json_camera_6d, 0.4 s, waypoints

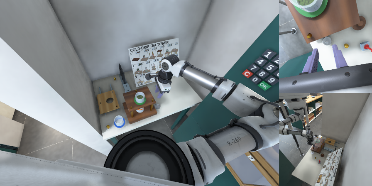R 113 3 664, -10 61 79, -22 -79 58, 34. Base. Head 9 54. Camera 1447, 0 -59 -81
{"arm": {"position": [0.113, 0.003, 0.664], "rotation": [-0.971, 0.111, -0.211, -0.215, -0.788, 0.577], "gripper": 0.034}, "base": [0.000, 0.000, 0.000], "head": [0.163, 0.941]}

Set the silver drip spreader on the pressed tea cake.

{"arm": {"position": [0.133, 0.063, 0.754], "rotation": [-0.924, 0.175, -0.341, -0.348, -0.757, 0.553], "gripper": 0.034}, "base": [0.000, 0.000, 0.000], "head": [0.162, 0.941]}
